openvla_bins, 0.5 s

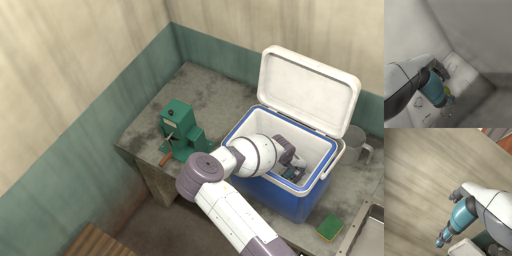R 637 -57 853, -59 -62 52, 79 -58 21, 119, tips 21 -14 152, 30 130 154, 6 130 155. L 394 219 1797, -15 75 64, -79 31 -53, 55, tips 22 -20 153, 30 -95 155, 6 -96 155. Camera 1677, -16 -59 -79

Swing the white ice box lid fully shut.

128 128 128 128 128 128 255 128 128 128 128 128 128 128 128 128 121 103 95 128 128 128 120 128 128 128 128 128 128 128 128 128
